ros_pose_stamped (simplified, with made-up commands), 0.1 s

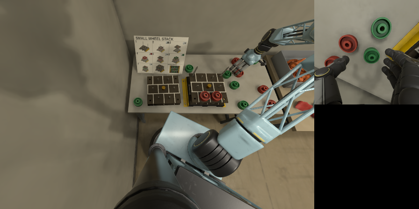R 818 -117 119, 0 2 -100, -88 48 1, 100, tips 0 -63 176, 30 60 178, 0 61 178, -30 60 178. Base. Camera -13 228 868, 29 15 -95, 45 -89 0
pose: {position: {x: 0.8180, y: -0.1172, z: 0.1194}, orientation: {x: -0.509, y: 0.861, z: 0.009, w: 0.003}}
gripper: {position: 0.1003}
thumb: {thumb_x: 0.0000, thumb_y: -0.0628, thumb_z: 0.1762}
index: {index_x: 0.0303, index_y: 0.0600, index_z: 0.1780}
middle: {middle_x: 0.0000, middle_y: 0.0608, middle_z: 0.1779}
ring: {ring_x: -0.0303, ring_y: 0.0603, ring_z: 0.1784}
base: {forward: 0.0000, left: 0.0000, turn_left: 0.000}

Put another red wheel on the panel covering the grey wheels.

pose: {position: {x: 0.8696, y: -0.1190, z: 0.1062}, orientation: {x: -0.502, y: 0.865, z: 0.005, w: 0.002}}
thumb: {thumb_x: 0.0000, thumb_y: -0.0632, thumb_z: 0.1761}
index: {index_x: 0.0303, index_y: 0.0609, index_z: 0.1781}
middle: {middle_x: 0.0000, middle_y: 0.0604, middle_z: 0.1779}
ring: {ring_x: -0.0303, ring_y: 0.0601, ring_z: 0.1783}
base: {forward: -0.0001, left: 0.0000, turn_left: 0.000}
